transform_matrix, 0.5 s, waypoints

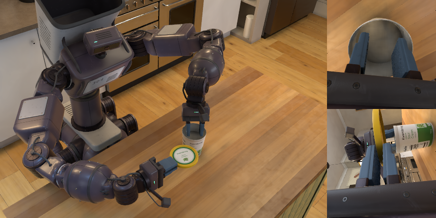R 862 -156 1081, 10 100 0, 0 0 -100, 9. L 791 28 1058, 26 -23 -94, -66 -75 0, 36. Camera 1380 -683 1959, -55 52 -66, 67 74 2
right matrix: 0.995 0.000 0.097 0.862 -0.097 0.004 0.995 -0.156 0.000 -1.000 0.004 1.081; gripper: 0.009
left matrix: 0.707 -0.656 0.262 0.791 -0.615 -0.754 -0.228 0.028 0.348 0.000 -0.938 1.058; gripper: 0.036

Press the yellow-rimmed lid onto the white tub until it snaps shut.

right matrix: 0.995 0.004 0.097 0.807 -0.097 0.005 0.995 -0.119 0.003 -1.000 0.005 1.073; gripper: 0.006
left matrix: 0.745 -0.489 0.454 0.778 -0.428 -0.872 -0.237 0.027 0.511 -0.018 -0.859 1.106
